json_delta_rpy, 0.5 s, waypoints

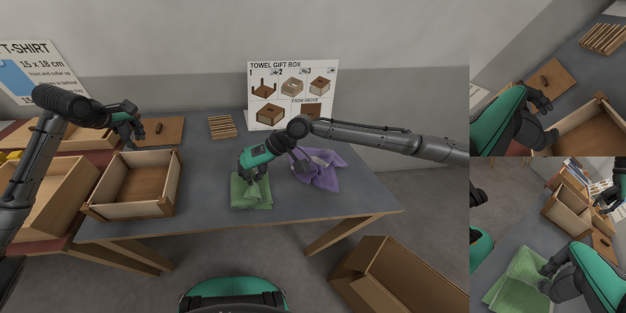R 421 -69 71, 0 -1 -100, 2 100 -1, 4, tips 15 30 125, 24 48 125, 7 50 125, -11 43 56, -22 42 51. L 536 296 142, 0 0 -100, -100 -4 0, 32, tips 15 -23 124, 23 -71 125, 6 -71 125, -10 -40 66, -21 -39 59. Base. Head -3 40. Camera 141 -4 490, 67 -3 -74, -4 -100 1

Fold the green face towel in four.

{"right": {"position": {"x": -0.5, "y": -35.2, "z": -32.6}, "rotation": {"roll": 1.1, "pitch": 0.1, "yaw": 0.1}, "grip": 0.00, "thumb": {"thumb_x": 1.1, "thumb_y": 18.3, "thumb_z": -5.6}, "index": {"index_x": -2.4, "index_y": -6.7, "index_z": -2.9}, "middle": {"middle_x": -1.2, "middle_y": -7.2, "middle_z": -3.9}, "ring": {"ring_x": 0.2, "ring_y": 0.0, "ring_z": 0.0}, "little": {"little_x": 0.7, "little_y": -0.8, "little_z": 0.8}}, "left": {"position": {"x": -0.2, "y": 0.1, "z": -0.5}, "thumb": {"thumb_x": 0.2, "thumb_y": -0.1, "thumb_z": 0.0}, "index": {"index_x": 0.2, "index_y": -0.4, "index_z": 0.0}, "middle": {"middle_x": 0.0, "middle_y": -0.1, "middle_z": 0.0}, "ring": {"ring_x": -0.1, "ring_y": -0.1, "ring_z": -0.8}, "little": {"little_x": 0.1, "little_y": 0.7, "little_z": -0.4}}, "base": {"forward": 0.4, "left": 0.2, "turn_left": 0.0}}
